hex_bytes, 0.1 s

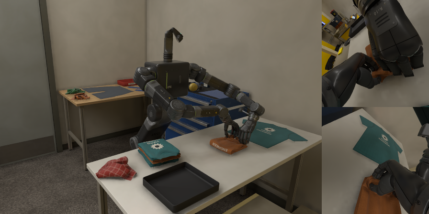R 473 645 1498, 1 100 0, 90 -1 44, 24, tips 15 27 124, 21 66 125, 4 66 125, -13 67 122, -28 68 109. L 538 644 1414, 0 100 1, 74 -1 68, 24, tips 15 -27 124, 21 -66 125, 4 -67 125, -13 -67 122, -28 -69 109. Base. Camera 1482, 0 29 96, 100 -2 0

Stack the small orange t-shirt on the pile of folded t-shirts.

80A82E80A7C77F7800BEF8008008008008008008008008008008008008008008007FC82E8057C57FD801C02800800800800800800800800800800800800800800800800800800
